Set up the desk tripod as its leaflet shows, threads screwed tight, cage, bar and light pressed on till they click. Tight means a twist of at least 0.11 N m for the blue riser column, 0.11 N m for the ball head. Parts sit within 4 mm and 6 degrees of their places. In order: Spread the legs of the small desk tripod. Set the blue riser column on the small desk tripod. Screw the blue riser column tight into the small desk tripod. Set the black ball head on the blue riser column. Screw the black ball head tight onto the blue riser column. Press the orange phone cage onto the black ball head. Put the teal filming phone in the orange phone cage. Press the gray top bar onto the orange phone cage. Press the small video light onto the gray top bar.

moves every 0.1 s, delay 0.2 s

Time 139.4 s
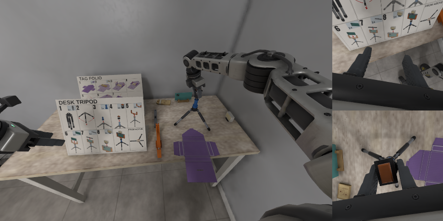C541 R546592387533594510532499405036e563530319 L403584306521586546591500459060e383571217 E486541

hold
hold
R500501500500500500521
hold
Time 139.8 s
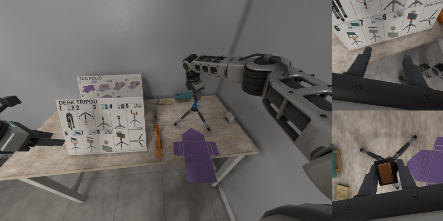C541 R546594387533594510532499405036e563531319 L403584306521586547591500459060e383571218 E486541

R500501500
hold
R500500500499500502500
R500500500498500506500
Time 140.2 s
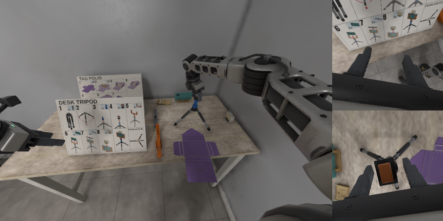C541 R546594387533594511532499405057e563531319 L403584306521586546591500459060e383571217 E486541

R500501500497500509500
R500501500496500512500
R499501500496500514500
R499500500496500515500
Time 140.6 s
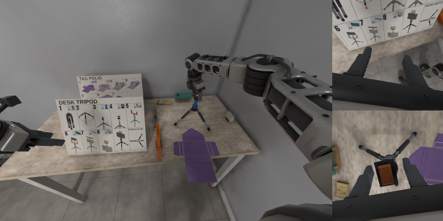C541 R546594387523597507533499405057e565532319 L403584306521586547591500459060e383571217 E486541

R499500500496500513500
R500500500497500509500
R499500500498488505500
R500500500499467502500
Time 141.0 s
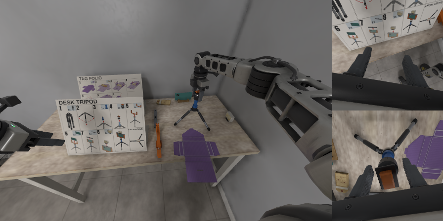C541 R545595387502600500533500405057e567533318 L403584306521586546591500459060e383571217 E486541

R499500500500453500500e500497500
R500500500500449500500
R500500500500448500500
R500501500500448499500
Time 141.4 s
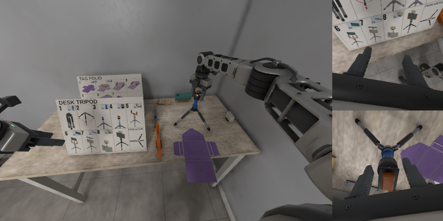C541 R545595387500600500575500434057e567534318 L403585306521586547591500459060e383571217 E486541

R500500500500448500500
R500500500499448500500
R500500500500448500500e500498501
R499500500500448500500
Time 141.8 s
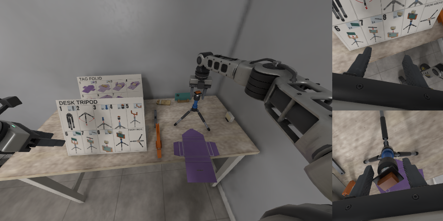C541 R545595387500600500600500506057e567535318 L403585306521586546591500459060e384572217 E486541

R501499500500448499500
R500499500500448500500
R500500500500448500500
R500501500500448500500e500498501
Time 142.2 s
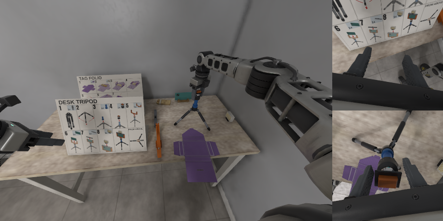C541 R545594387501600500566499575057e568534318 L403584306521586546591500459060e383571218 E486541

R500501500500448500500
R500499500500448500500
R500500500500460500500
R500500500500480500500
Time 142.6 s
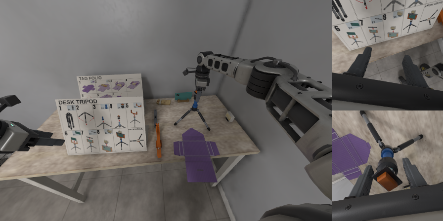C541 R545594387500600501494499600057e568533318 L403584306521586546591500459060e383571218 E486541

hold
hold
R500500500500501500475
hold
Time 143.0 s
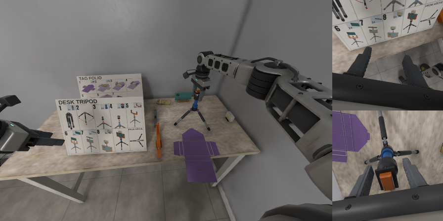C541 R545594386500600500467500594057e568534318 L403584306521586546591500459060e383571218 E486541

hold
hold
R500500501500504500500
R500501501500522500494
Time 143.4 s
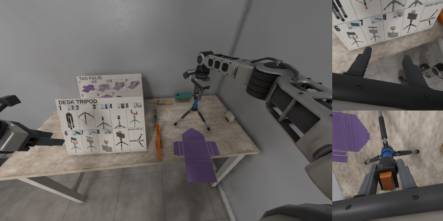C541 R545594386500600500467500594036e568534318 L403584306521586547591500459060e383571218 E486541

R500502500500542500500
R500503500500551500500e500499499
R500504500500553500500
R500504500500553500500
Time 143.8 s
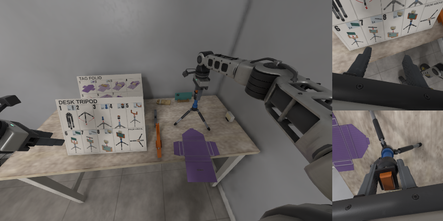C541 R545594387500600501509499600036e568534318 L403584306521586547591500459060e383571218 E486541

R500504500500553500500
R500504500500553500500
R500504500500553500500e500499500
R500504500500554500500e499498501
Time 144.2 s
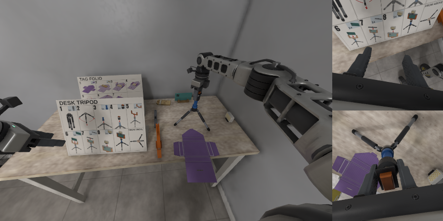C541 R545595387500600500584500555036e567535318 L403585306521586547591500459060e384572217 E486541

R500504500500554500500
R500504500500553500500
R500504500500553500500
R500504500500553500500
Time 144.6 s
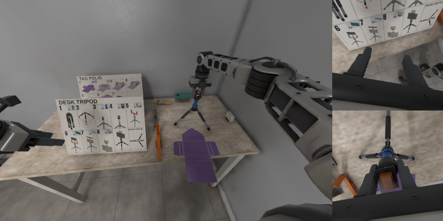C541 R545594387500600500599500487036e567534318 L403584306521586547591500459060e383571218 E486541

R500504500500553500500e500499500
R500504500500553500500e499498501
R500504500500553500500e500501500
R500504500500553500500e500501501
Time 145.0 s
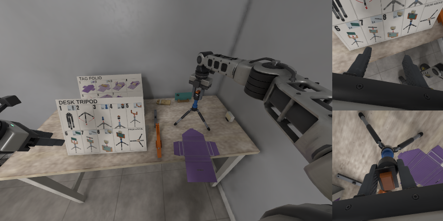C541 R545595387500600500560500420036e567533319 L403584306521586547591500459060e383571218 E486541

R500504500500554500500e501500499
R500504500500554500500e501501500
R500504500500553500500e501500500
R500504500500553500500
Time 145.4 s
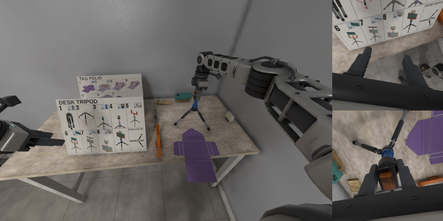C541 R545595387500600500474500404036e567533318 L403584306521586547591500459060e383571218 E486541

R500504500500550500500
R500504500500531500500
R500504500500511500500
hold
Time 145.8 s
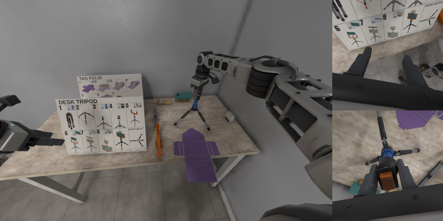C541 R545594387500600500420500440036e567533318 L403584306521586547591500459060e383571218 E486541

hold
R500504500500499500521
R500503500
R500502500
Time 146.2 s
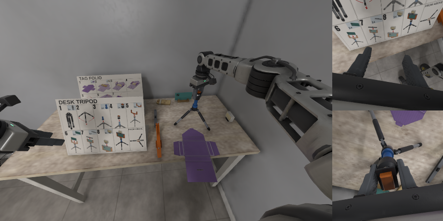C541 R545594387500600500419500442036e567533318 L403584306521586547591500459060e383571218 E486541

R500498500500496500500
R500497500500478500500
R499498501500459500500
R499499500500450500500
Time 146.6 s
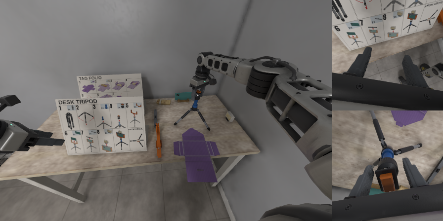C541 R545594387500600500428500431057e567533318 L403584306521586546591500459060e383571218 E486541

R500500500500448500500e500498500
R501500500500448500500
R500499500500448500500
R500500500500448500500
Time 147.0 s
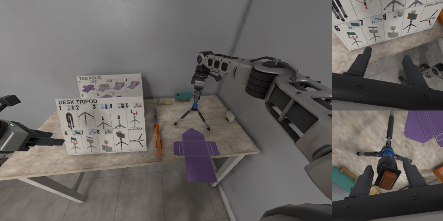C541 R545595387500600500487500401057e567533318 L403584306521586547591500459060e383571217 E486541

R500500500500448500500
R500501500500448500500
R500501500499448500500e498498499
R500500500499448500500
